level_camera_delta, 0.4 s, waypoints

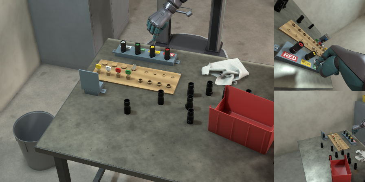R 51 1118 1650, -32 95 -2, -61 -22 -76, 0, tips 17 47 118, 22 58 122, 5 30 74, -8 31 75, -17 31 66. Base. Camera 1192, -2 66 75, 100 3 0

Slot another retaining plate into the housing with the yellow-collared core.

R501526492501500499500t502510494i499494499m500500500r500500500l500500501 B500500500
